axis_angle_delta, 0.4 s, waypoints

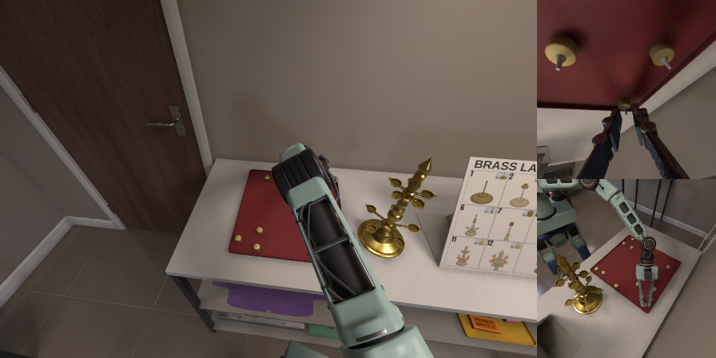R 754 183 40, 57 -42 -71, 59 81 0, 20. Camera -4 166 727, 66 27 -70, 38 -93 0

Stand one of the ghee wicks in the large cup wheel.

position: 0.0 0.0 -0.1; rotation: 0.94 0.33 -0.05 0.1; gripper: 2.6
